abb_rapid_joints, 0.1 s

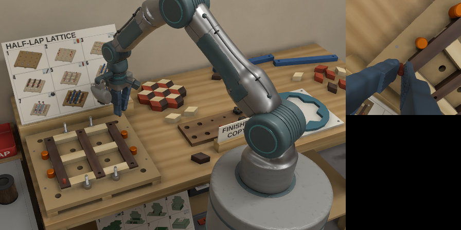R joints -24 47 90 3 43 -9, 584 259 115, -2 3 -100, -51 86 4, 9. Torso joints 298. Base. Camera -657 631 1077, 72 -34 -60, -41 -91 2
MoveAbsJ [-24.3,47.0,89.8,3.0,43.4,-8.7], vmax, fine, tool0;
g_MoveTo 8.8;
Set_torso [297.9];
Set_base [0.0,0.0,0.0];

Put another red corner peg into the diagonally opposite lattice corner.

MoveAbsJ [-26.4,50.5,85.5,3.6,43.9,-7.0], vmax, fine, tool0;
g_MoveTo 7.9;
Set_base [0.0,0.1,0.0];
